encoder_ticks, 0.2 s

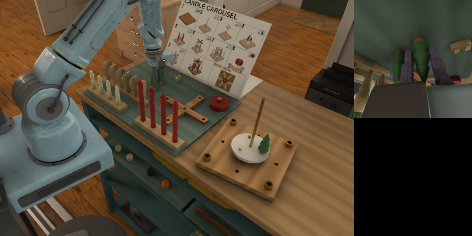R joints -3 49 29 106 -60 52 -38, 521 166 42, -1 -17 -98, 100 -6 0, 26. Torso joints 586. Base. Camera -30 -710 710, 45 61 -65, 81 -59 1
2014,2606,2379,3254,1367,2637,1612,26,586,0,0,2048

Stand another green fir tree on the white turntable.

2018,2597,2384,3254,1373,2646,1602,0,586,0,0,2048
